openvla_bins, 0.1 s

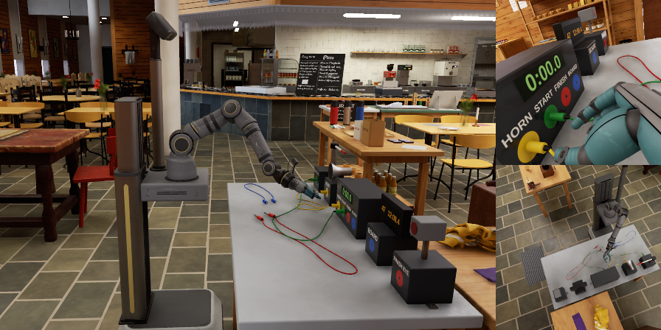R 272 120 1683, 86 49 17, 6 23 -97, 15, tips 13 20 105, 13 59 106, 5 37 62. Base. Camera 588, 2 -97 -23

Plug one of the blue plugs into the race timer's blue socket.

128 128 128 128 128 128 49 128 128 128 128 128 128 128 128 128 128 128 128
